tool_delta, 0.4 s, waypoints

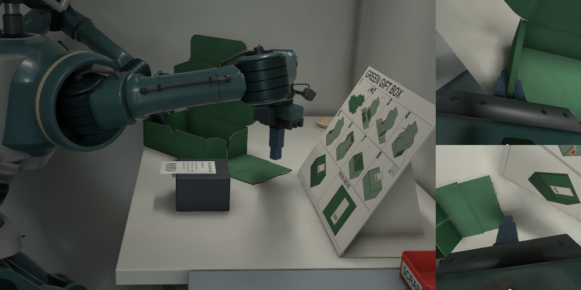R 141 417 1247, 0 100 0, 68 0 -73, 0. L -136 462 1556, 34 87 35, 70 2 -72, 9. Base. Camera 487, 1 30 95, 100 -2 0

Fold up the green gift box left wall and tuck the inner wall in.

R508497529499500498500 L497497506501502501491
